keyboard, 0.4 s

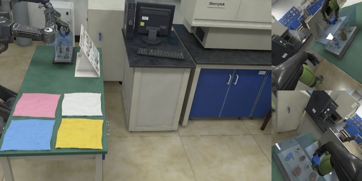R -508 919 2163, 1 100 0, 86 -1 51, 22, tips 14 27 124, 24 63 125, 4 65 126, -10 43 56, -22 42 51. L -630 936 2407, 0 100 0, -96 0 28, 42, tips 15 -18 124, 24 -75 125, 6 -76 125, -10 -40 66, -21 -40 59. Base. Camera 1918, 5 55 84, 100 -9 0

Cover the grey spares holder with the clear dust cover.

R> f2 w1 e1 x14
